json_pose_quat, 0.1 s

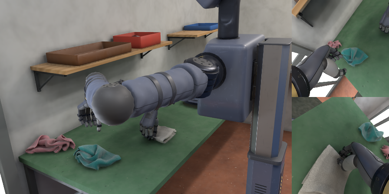R 414 -52 20, 0 -24 -97, -1 97 -24, 2, tips 18 45 119, 21 63 124, 4 62 124, -12 59 122, -27 61 110. L 458 290 213, 0 0 -100, -89 45 0, 41, tips 15 -19 124, 21 -75 125, 4 -75 125, -13 -75 122, -28 -78 109. Base. Camera -252 993 647, 53 -79 -32, -84 -54 -5
{"right": {"position": [0.414, -0.052, 0.020], "rotation": [0.002, -0.004, 0.993, -0.120], "gripper": 0.002, "thumb": [0.018, 0.045, 0.119], "index": [0.021, 0.063, 0.124], "middle": [0.004, 0.062, 0.124], "ring": [-0.012, 0.059, 0.122], "little": [-0.027, 0.061, 0.110]}, "left": {"position": [0.458, 0.290, 0.213], "rotation": [0.001, 0.525, -0.851, 0.002], "gripper": 0.041, "thumb": [0.015, -0.019, 0.124], "index": [0.021, -0.075, 0.125], "middle": [0.004, -0.075, 0.125], "ring": [-0.013, -0.075, 0.122], "little": [-0.028, -0.078, 0.109]}, "base": [0.000, 0.000, 0.000]}

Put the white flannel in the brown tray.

{"right": {"position": [0.414, -0.056, 0.017], "rotation": [0.001, -0.004, 0.993, -0.121], "gripper": 0.000, "thumb": [0.021, 0.072, 0.103], "index": [0.020, 0.040, 0.115], "middle": [0.004, 0.051, 0.120], "ring": [-0.012, 0.057, 0.122], "little": [-0.027, 0.060, 0.110]}, "left": {"position": [0.459, 0.289, 0.213], "index": [0.021, -0.074, 0.125], "little": [-0.028, -0.077, 0.109]}}
